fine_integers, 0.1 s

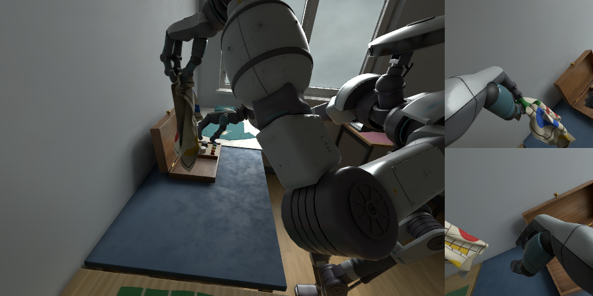R 732 -72 1054, 35 75 -56, 91 -43 0, 42, tips 21 27 153, 30 89 155, 6 89 155. L 786 139 1319, 24 -9 -97, -91 33 -25, 0, tips 21 -46 153, 30 -66 155, 6 -65 155. Base. Camera 626 728 1401, 4 -90 -44, -99 -8 7
73193,-7198,105434,-20309,-12872,-10718,4202,2146,2663,15318,3000,8880,15485,606,8930,15477,78597,13865,131917,-17136,24374,-3156,0,2102,-4630,15336,3045,-6634,15460,618,-6494,15538,0,0,0

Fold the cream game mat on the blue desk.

73192,-7199,105436,-20309,-12873,-10720,4193,2162,2686,15318,2922,8907,15483,603,8925,15481,78593,13865,131929,-17140,24373,-3160,51,2282,-6191,14863,2958,-5729,15126,655,-5871,15251,3,-2,2
